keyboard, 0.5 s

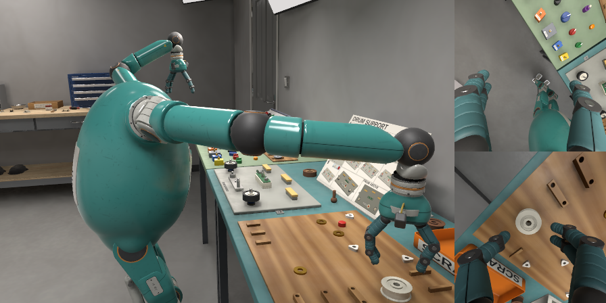R 335 392 645, -1 100 2, -88 -2 47, 66, tips 0 -42 146, 12 41 146, -12 41 146. L -232 120 1758, 4 100 3, 87 -2 -50, 126, tips 0 75 145, 12 -74 147, -12 -74 147. Base. Camera 469, -1 24 97, 100 2 0

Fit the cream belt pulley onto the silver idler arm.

R> d1 f17 s3
